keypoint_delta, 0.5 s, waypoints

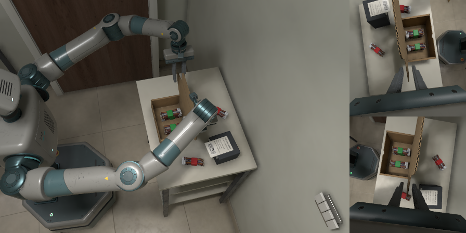R 118 1108 544, -5 98 20, 97 0 24, 30. L 53 1108 815, 5 98 -20, -97 0 -24, 30. Base. Camera 1296, 3 88 48, 100 -3 0

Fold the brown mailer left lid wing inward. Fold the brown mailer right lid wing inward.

R499500498531500507473500493 L499500501531499504473499491 B500500500
